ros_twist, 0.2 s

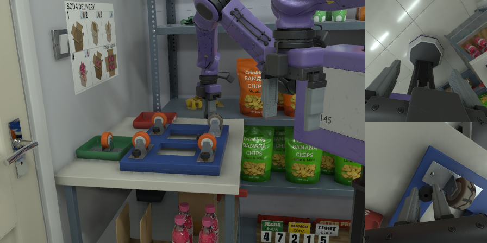R 108 -610 79, -1 0 -100, 0 100 0, 25. L 356 47 265, 0 0 -100, 0 -100 0, 94. Base. Camera 822 514 447, -45 -85 -28, -88 48 -3

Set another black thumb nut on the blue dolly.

right_twist: {linear: {x: 0.076, y: -0.064, z: -0.049}, angular: {x: -0.01, y: -0.03, z: -1.61}}
right_gripper: {position: 0.000}
left_twist: {linear: {x: 0.000, y: 0.000, z: 0.000}, angular: {x: 0.00, y: 0.00, z: 0.00}}
left_gripper: {position: 0.094}
cmd_vel: {linear: {x: 0.000, y: 0.000}, angular: {z: 0.00}}
